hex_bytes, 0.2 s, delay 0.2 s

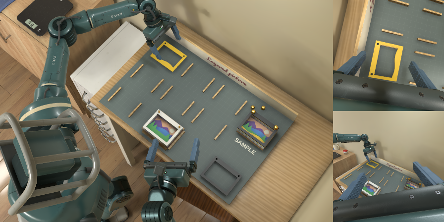R -34 1091 375, 21 26 94, 93 -34 -12, 110. L -68 1388 868, 34 89 -30, -65 -1 -76, 102. Base. Camera 2379, -5 92 40, 100 5 0

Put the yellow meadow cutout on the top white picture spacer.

8008008008008008000007918008CB8057F37F5121800800800
